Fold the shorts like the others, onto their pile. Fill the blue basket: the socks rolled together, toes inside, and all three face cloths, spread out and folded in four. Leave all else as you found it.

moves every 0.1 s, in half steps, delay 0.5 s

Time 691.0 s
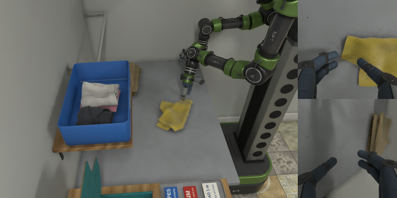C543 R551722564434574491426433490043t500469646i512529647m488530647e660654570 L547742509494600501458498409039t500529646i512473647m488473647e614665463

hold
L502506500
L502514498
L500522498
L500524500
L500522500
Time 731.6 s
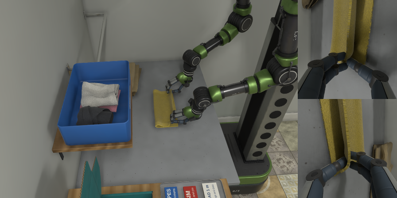C543 R526745523427566483433426497005t500489644i512511646m488511646e624665574 L528745466426565518567575503005t500511644i512488646m488491645e637664459

R524496503501500482500t500497500i500503500m500503500 L526496502501500480500t500503500i500495500m500495500
R532496502501500480500 L532498502501500480500i500497500
R536496502501500478500t500497500i500503500m500503500 L534496502501500480500t500503500i500497500m500500499
R536496502501498480500 L534496502501500480500i500501500m500503500
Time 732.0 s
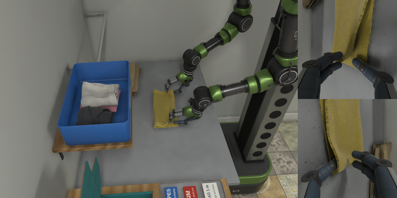C543 R526744523428567483432426497020t500481646i512518647m488518647e624665574 L528744466427566518567574503023t500519645i512480647m488479647e637664459

R532494500501498482500t500497500i500503500m500503500 L532492502501500482500t500503500i500501500m500502500
R526482500 L526482500
R522468501t500497500i500503500m500504500 L522466501t500503500i500499500m500498500
R518446501i500503500m500503500 L520448501
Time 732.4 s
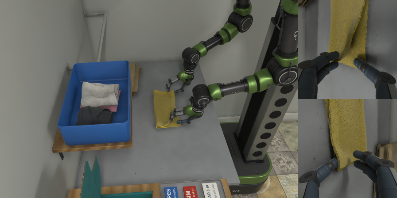C543 R530744523435574483425434497026t500478646i512521647m488521647e624665574 L532744466434573518575566503031t500522645i512474647m488473647e637664459

R516432501t500497500i500504500m500504500 L518432501t500504500i500497500m500497500
R512432501 L514432501
R510444501t500498500 L510442501t500502500
R506464502 L506464502
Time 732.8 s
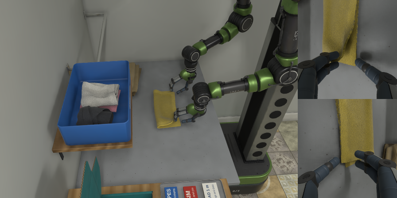C543 R535743523442580483420441496032t500475646i512524647m488524647e625665575 L537743466441579518580560503033t500525646i512475647m488475647e639664459

hold
R502492500
hold
hold
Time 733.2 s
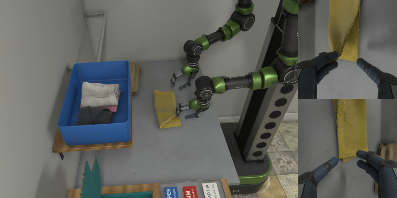C543 R537733523442580483419441496039t500472646i512528647m488528647e628664577 L539733466441579518581559503039t500529646i512472647m488473647e643662459

hold
R502500506500502502500 L500498500504488496500m500499500
R505500510502502504500 L496498498507478490500t500501500i500499500
R507500516 L494498498509470487500
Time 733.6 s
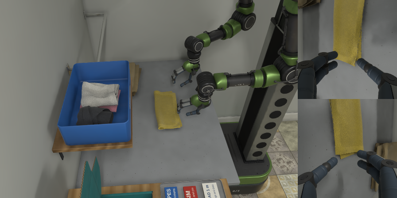C543 R538729523442580483419441496040t500471646i512528647m488528647e628664577 L540730466441579518581559503040t500529646i512472647m488472647e644662459

R509500519502502506500 L494500496507472488500
R509500521 L494500498507472490500
R509500521500502506500 L494500498507474490500t500501500i500499500m500499500
R510500525502502506500 L492500498509472489500
R512502527502502506500 L490500497509472487500
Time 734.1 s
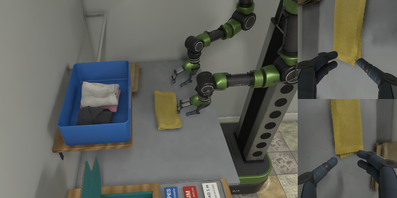C543 R538729524441579484420440496040t500471646i512528647m488528647e629664578 L540730466443580516582557510041t500530646i512472647m488472647e642663459

R512500529502502506500 L490500495509470487500
R512500531502502506500 L490500495509470487500i500499500m500499500
R512500533502502506500 L488500495509470487500
R512502535502504506500 L488500495509468485500t500501500
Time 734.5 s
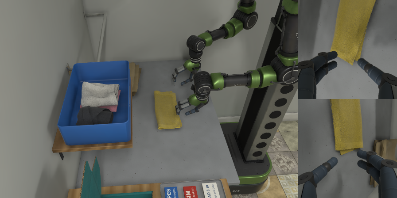C543 R539729527439578485422438496040t500471646i512528647m488528647e633663580 L538730466446583511582551525042t500530646i512471647m488471647e639663459

R514502537502504506500 L488500495509468485500
R514502535502502506500t500499500i500501500m500501500 L486500495509466485500
R516500537502502506500 L486500495509466487500
R514500537502502506500 L486502495511466485500t500501500i500499500m500499500
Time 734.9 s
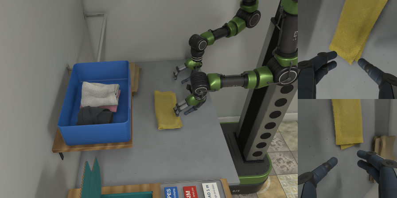C543 R541730532437576487424436496040t500471646i512528647m488528647e637662581 L537730465450586507580543541043t500531646i512470647m488470647e635664459

R516500539502502506500 L486502495511466485500
R514502539502502506500 L486502495511466485500
R514502537502502506500 L486502495509466487500
R514502537502504508500 L484502495509466487500t500501500i500499500m500499500
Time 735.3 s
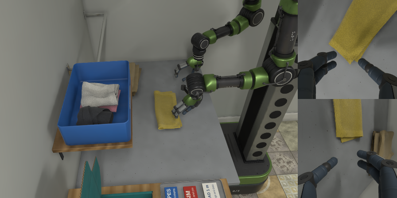C543 R543730538434574489425433497041t500470646i512528647m488528647e642660583 L534730464456590502574534557044t500531646i512470647m488470647e630665459

R514500537 L486502495509466487500
R514500537502504508500 L484502495511466485500
R514500535 L486502495511468485500
R514502533502502506500 L486504495509468487500
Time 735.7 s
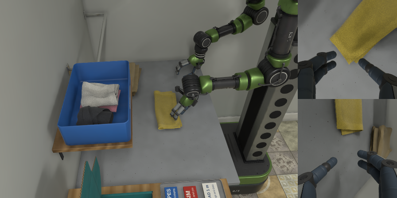C543 R545730544432573490427431497042t500470646i512529647m488529647e648658583 L532731463464593500564525573046t500532646i512469647m488469647e626665459

R512502531502502506500 L486504495509470487500
R512502531502502506500t500499500i500501500m500501500 L488504497509470487500t500501500i500499500m500499500
R512500527502502506500 L488502497509470487500
R510500525502502506500 L490504497507472490500m500498500
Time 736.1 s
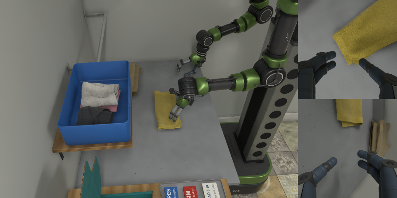C543 R547730550429570492430429497042t500470646i512529647m488529647e653656582 L530731462471596499551516585047t500533646i512469647m488469647e621666458

R509500521 L490504497507472490500i500499500
R509500521502502504500 L488506497507474490500
R509500519502502506500 L486516499509472487500
R507500518502502506500 L484528499509470487500
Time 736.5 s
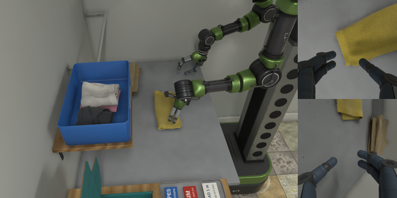C543 R549731556427568494432427497043t500470646i512529647m488529647e658654580 L527732461478598500536508593048t500533646i512468647m488468647e617666458

R505500512 L482544499509470487500
L482552499509470489500
L486552499507472490500
L490542499505476492500
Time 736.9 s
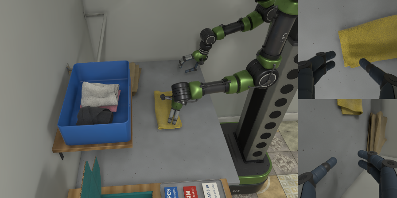C543 R550731559425566495434425497043t500469646i512530647m488530647e660653578 L525733461485599501522502598049t500534646i512467647m488467647e614666457

L494526498504484494500
hold
hold
L502500500
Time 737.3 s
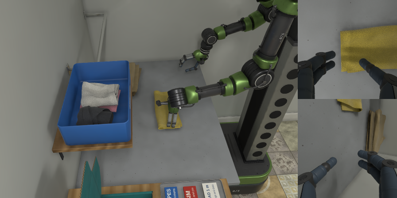C543 R550731561424565496436424497043t500469646i512530647m488530647e662652577 L523740461491600504505496600049t500534646i512467647m488467647e608665456

hold
hold
L504508502
L504516504
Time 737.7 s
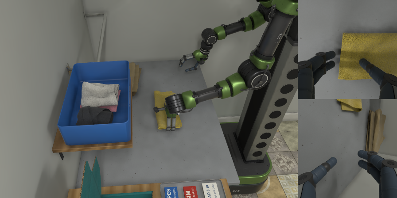C543 R550731561424565496436424497043t500469646i512530647m488530647e662652577 L521745461494600506496494600049t500534646i512467647m488467647e606665456

L504520506
L502518504
L502512502
Lt500499500i500501500m500501500
L502504502t500496499i500503499m500504499
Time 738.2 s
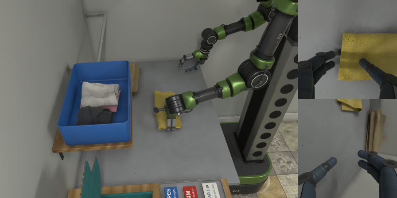C543 R550731561424564496436424497043t500469646i512530647m488530647e662652577 L522746461494600506496494600049t500534646i512467647m488467647e606665456

L502504504502500500500t500492498i500506499m500507499
L502504506t500485497i500511498m500512498
L502502506504500500500t500485496i500512498m500512498
L500502506t500480494i500517496m500517496
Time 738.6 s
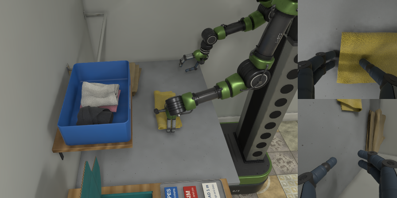C543 R550731561424564496436424497043t500469646i512530647m488530647e662652577 L522748461494600506496494600049t500533645i512467647m488467647e606665456

L500500506t500484495i500514497m500514497
L500500506t500491498i500508498m500509498
L500500506502500502500t500499502i500503501m500503501
L502500506504500502500t500502503i500501502m500500502
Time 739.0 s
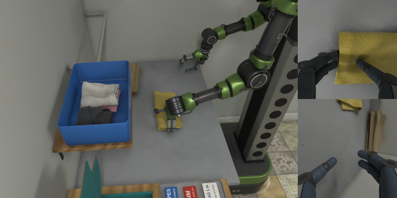C543 R550731561424564496436424497043t500469646i512530647m488530647e662652577 L522748462494600507496493600028t500521643i512477645m488477645e605665456

L502500508t500503503i500500502m500499502
L502500508504500500500m500500501
L500502508504500500500
L500502508504500500500t500501501
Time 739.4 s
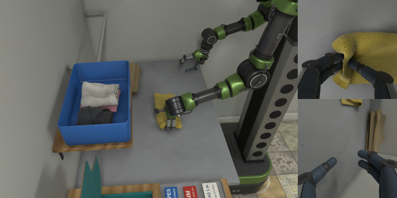C543 R550731561424564496436424497043t500469646i512530647m488530647e662652577 L522748463494600508496492600008t500511640i512486644m488486643e605665456

L500502506504500500500t500500501i500502500m500501500
L502502506506500500500t500496499i500505498m500505499
L502502508506500500500t500490496i500510496m500509497
L502502508508500500500t500484493i500514495m500514495
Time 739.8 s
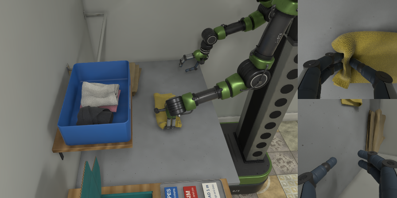C543 R550731561424564496436424497043t500469646i512530647m488530647e662652577 L522748464494599510496490599011t500513643i512485646m488485645e605665456

L500502506508500500500t500484493i500514495m500514495
L500500504508500500500t500484492i500515494m500514494
L500500504
Lt500484492i500515494m500514494
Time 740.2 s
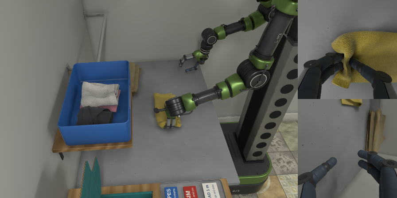C543 R550731561424564496436424497043t500469646i512530647m488530647e662652577 L522748465494599513496487599007t500511643i512487645m488487645e605665456

hold
hold
hold
Li500515494
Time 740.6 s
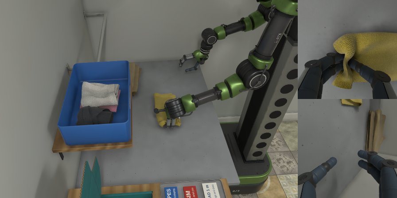C543 R550731561424564496436424497043t500469646i512530647m488530647e662652577 L522748466494598517496483598003t500509642i512488645m488489645e604665455

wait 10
L502496502498500502500
L502488506494500502500
L501478510490500503500
L499470514488500503500
L501466518486500501500
L501466520486500501500
L499466524484500501500
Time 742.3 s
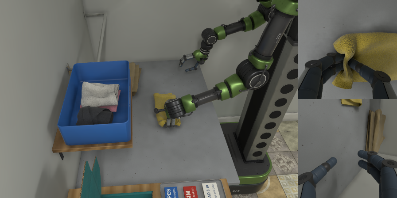C543 R550731561424565496436424497043t500469646i512530647m488530647e662652577 L522748466494598516496484599003t500509642i512488645m488489644e605665455

L500470526482500501500
L500472532480500501500
L498474536480500501500
L499478542480500503500i500516493
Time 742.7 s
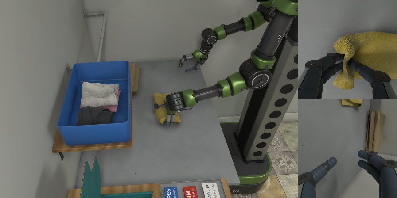C543 R550731561424564496436424497043t500469646i512530647m488530647e662652577 L521743469493599509496491600003t500509642i512488645m488489645e608665457

L497482546480500501500
L497486550478500501500
L497490552478498499500
L497492554476498499500
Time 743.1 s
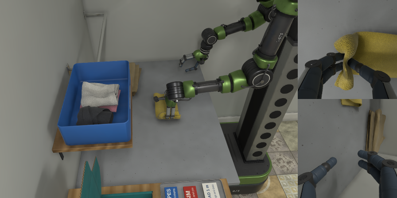C543 R550731561424564496436424497043t500469646i512530647m488530647e662652577 L521738473492600498496502600003t500509642i512488645m488489645e611665458

L497496556476498499500
L497500556476498499500
L497504554476498499500m500515494
L497508552476498499500
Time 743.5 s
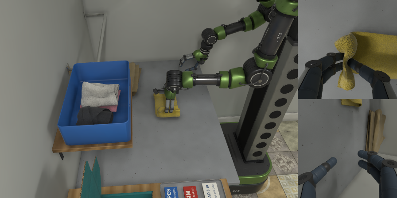C543 R550731561424564496436424497043t500469646i512530647m488530647e662652577 L521736481492599486496514599003t500508642i512488645m488489645e610665459

L497512552476498499500
L497516552476498499500
L499518550476498499500
L497520552476498499500
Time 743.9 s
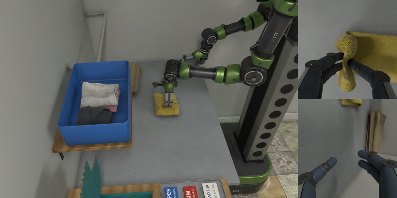C543 R550731561424564496436424497043t500469646i512530647m488530647e662652577 L520736489493596473495527596003t500508642i512488645m488489645e606665462

L497520554474498498500
L497522554472498498500
L497522554472500498500
L499520546476500499500
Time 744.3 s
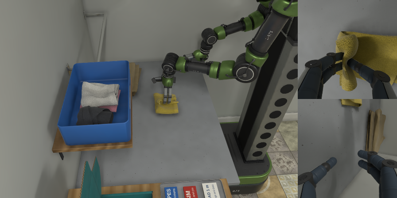C543 R550731561424565496436424497043t500469646i512530647m488530647e662652577 L519738497494591459494540591003t500508642i512488646m488489645e600663467

L500516536480500499500
L501508522
Li500517493
hold
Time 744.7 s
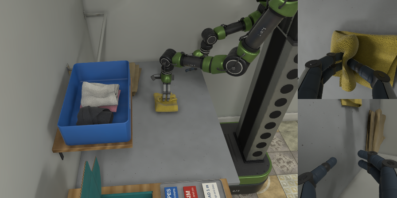C543 R550731561424565496436424497043t500469646i512530647m488530647e662652577 L519742506495584446493554584002t500508641i512487646m488489645e591660476

hold
L502500498t500485493
hold
L500500504498500500500
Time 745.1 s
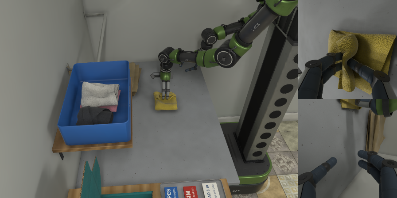C543 R550731561424565496436424497043t500469646i512530647m488530647e662652577 L518744510496579438494561579002t500507641i512487646m488489646e586656483

L501500512496500500500m500516493
L499500520494500500500
L500500526494500500500
L499500522
hold
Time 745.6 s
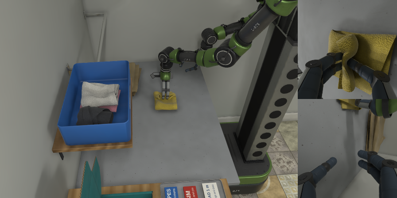C543 R550731561424565496436424497043t500469646i512530647m488530647e662652577 L518744510496579438494561579002t500507642i512487646m488489646e585656483

L502500506
hold
hold
Li500518492
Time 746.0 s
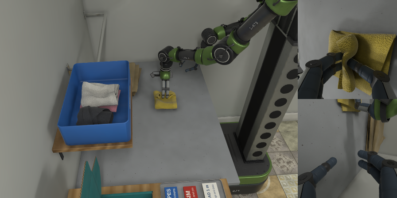C543 R550731561424565496436424497043t500469646i512530647m488530647e662652577 L518744513496577436494564577002t500507642i512487646m488489646e582653487

L502496500
L502488500
L502478498
L502470498
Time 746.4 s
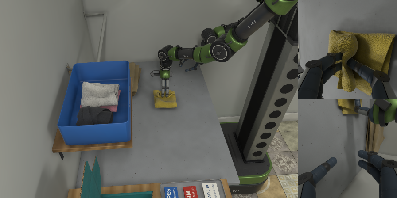C543 R550731561424565496436424497043t500469646i512530647m488530647e662652577 L518744515496576435494564576002t500507642i512487646m488489646e582653488

L502470498
L502478506
L501488514
L499496520
L497502522
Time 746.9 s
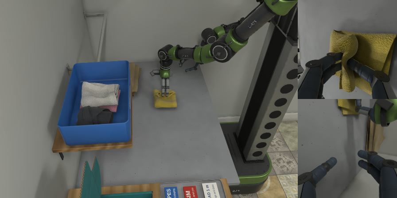C543 R550731561424565496436424497043t500469646i512530647m488530647e662652577 L518742515496576436494564576002t500507642i512487646m488489646e583654487

L499510518
L501518512
L502524506
L504526502
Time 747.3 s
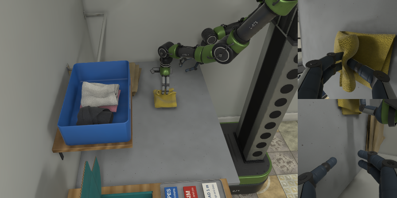C543 R550731561424564496436424497043t500469646i512530647m488530647e662652577 L518739516496576436494564576002t500507642i512487646m488489646e583654488

L502518500
hold
hold
hold
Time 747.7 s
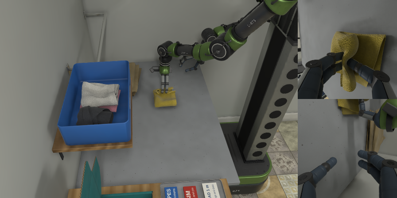C543 R550731561424565496436424497043t500469646i512530647m488530647e662652577 L517741519496576435494564576002t500507642i512487646m488489646e580651491

hold
hold
Lt500486493i500517493m500515493
Lt500488494i500515493m500514494
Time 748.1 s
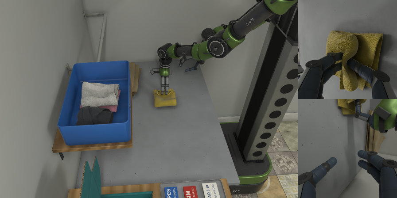C543 R550731561424565496436424497043t500469646i512530647m488530647e662652577 L518744519496576435494564576002t500507642i512487646m488489646e579650492

Lt500489495i500514494m500513495
Lt500493497i500511495m500510496
Lt500503502i500502499m500501499
L502498498t500510503i500496500m500495500
Lt500511504m500494501
Lt500509503i500496500
Lt500507501i500495500m500495500
L502496500t500504500
Lt500503500
Lm500499500
Lt500502500m500499500
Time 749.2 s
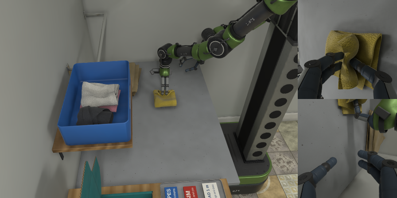C543 R550731561424565496436424497043t500469646i512530647m488530647e662652577 L518744519496576435494564576016t500517645i512484646m488484646e579650492

L500498504t500502500
L500498508502500500500t500503500i500499500
L499496518506500500500
L500496526508500500500t500503500i500499500m500499500
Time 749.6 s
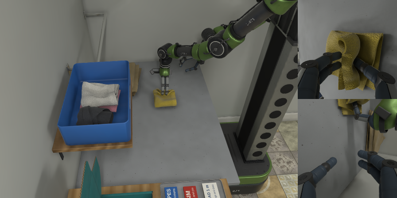C543 R550731561424565496436424497043t500469646i512530647m488530647e662652577 L518744519496576435494564576023t500521645i512480646m488480646e579650492

L500496534508500500500
L498496538508500502500i500499500m500498500
L498494540508500502500
L498492538510500501500t500503500i500497500m500497500
